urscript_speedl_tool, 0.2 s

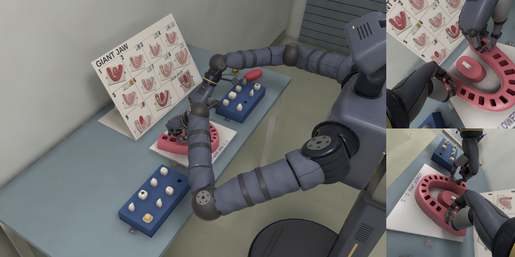R 42 944 1101, 1 100 1, -69 1 -72, 4, tips 15 34 124, 16 61 125, 6 44 66, -10 41 58, -22 41 53. L -37 943 974, 0 100 -1, 67 0 -74, 4, tips 14 -33 124, 16 -60 125, 6 -44 67, -10 -40 59, -21 -40 53. Base. Camera 1020, 0 68 74, 100 -1 0

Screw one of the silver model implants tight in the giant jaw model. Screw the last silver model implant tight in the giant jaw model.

speedl(in_tool([-0.002, 0.002, 0.000, 0.01, -0.01, 1.55]), a=5) # right
rq_move(255) # right
set_thumb([0.000, 0.000, 0.000]) # right
set_index([0.000, 0.000, 0.000]) # right
set_middle([0.000, 0.000, -0.007]) # right
set_ring([0.000, 0.000, 0.000]) # right
set_little([-0.001, 0.002, -0.006]) # right
speedl(in_tool([0.000, -0.001, 0.000, 0.02, 0.00, 1.59]), a=5) # left
rq_move(255) # left
set_thumb([0.000, 0.000, 0.000]) # left
set_index([0.000, 0.000, 0.000]) # left
set_middle([0.000, -0.001, -0.009]) # left
set_ring([0.000, 0.000, 0.000]) # left
set_little([-0.001, -0.004, -0.006]) # left
set_base([0.000, 0.000, 0.00])
